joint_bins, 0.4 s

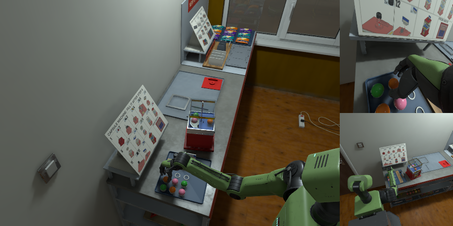R joints 30 12 79 -80 42, 631 -265 51, 3 24 -97, 75 -65 -14, 46, tips 15 17 124, 24 77 125, 7 77 125, -10 40 66. Torso joints 719. Base. Camera 335 426 1210, 26 -69 -67, -94 -34 -2

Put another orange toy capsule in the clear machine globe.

125 127 119 140 129 122 128 128 128 128 128 128 128 128 128 128 128 128 128 128 128 128
